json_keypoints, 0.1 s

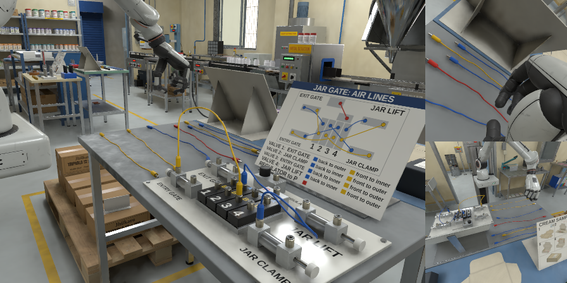R 717 231 182, -17 -5 -98, 97 -19 -15, 11, tips 24 43 155, 25 90 156, 9 61 105, -14 57 94, -30 55 84. Base. Camera -2 -849 390, 63 72 -29, 76 -65 2
{"arm": {"points": [737.4, 237.3, 300.4, 702.3, 234.2, 184.6, 732.6, 228.4, 179.8], "thumb": [24.3, 43.1, 154.6], "index": [24.8, 90.1, 156.4], "middle": [8.7, 61.2, 104.9], "ring": [-13.9, 57.1, 93.8], "little": [-30.3, 55.3, 84.4]}, "base": [0.0, 0.0, 0.000]}

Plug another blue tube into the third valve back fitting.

{"arm": {"points": [736.2, 203.8, 297.0, 695.6, 183.4, 184.8, 724.9, 175.0, 180.0], "thumb": [24.3, 42.5, 154.3], "index": [24.8, 89.9, 156.1], "middle": [8.8, 61.6, 104.5], "ring": [-13.9, 57.4, 93.7], "little": [-30.0, 55.4, 84.5]}, "base": [-0.1, -0.1, 0.000]}
